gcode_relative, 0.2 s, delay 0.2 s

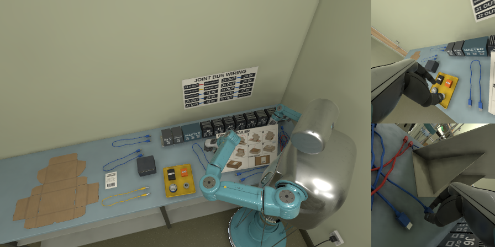R 257 -482 47, 22 -2 -98, 10 99 0, 3, tips 15 34 124, 16 59 125, 6 44 66. L 454 37 336, 0 -1 -100, -98 -22 0, 17, tips 15 -25 124, 15 -69 125, 7 -43 74. Base. Camera 136 696 1492, 38 -51 -78, -84 -54 -5

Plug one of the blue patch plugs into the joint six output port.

T1 G91 G1 X2.1 Y-0.3 Z-0.2 A0.1 B0.2 C-0.4 S0.0
T1 M100 (middle) 0.0 0.6 -1.4
T2 G91 G1 X0.0 Y0.0 Z0.0 A0.0 B0.0 C0.0 S16.3
